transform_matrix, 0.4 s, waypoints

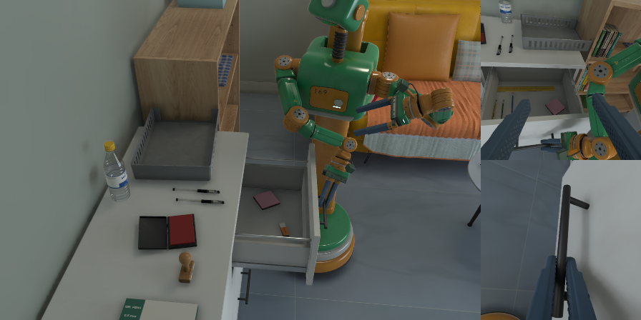R 370 67 78, 64 -16 -75, 24 -89 39, 12. L 375 131 446, -2 -86 -50, -95 -13 27, 80. Camera 1489 176 1136, -73 -27 -62, -35 94 0
right matrix: 0.729 0.240 0.641 0.370 0.430 -0.890 -0.155 0.067 0.533 0.388 -0.752 0.078; gripper: 0.012
left matrix: 0.296 -0.955 -0.023 0.375 -0.486 -0.130 -0.864 0.131 0.822 0.267 -0.502 0.446; gripper: 0.080

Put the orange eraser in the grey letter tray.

right matrix: 0.730 0.242 0.640 0.369 0.431 -0.889 -0.155 0.066 0.531 0.389 -0.753 0.078; gripper: 0.030
left matrix: 0.295 -0.955 -0.023 0.375 -0.486 -0.130 -0.864 0.131 0.822 0.266 -0.503 0.446
